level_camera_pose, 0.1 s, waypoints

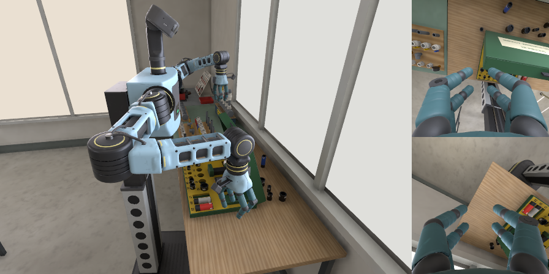R 87 496 513, 3 100 -1, -65 2 76, 43, tips 19 -30 131, 19 29 131, -19 29 131, -19 -30 131. L 79 375 1239, 0 100 0, 35 0 -94, 24, tips 19 20 131, 19 -20 131, -19 -20 131, -19 20 131. Base. Camera 812, 0 45 89, 100 1 0
R522624378503600499435502576043t500500500i500500500m500500500r500500500 L520594560500600500535500406024t500500500i500500500m500500500r500500500 B500500500

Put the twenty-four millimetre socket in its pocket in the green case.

R522624378503600499435502576042t500501500 L520594560500600500535500406025r500501500 B499493555
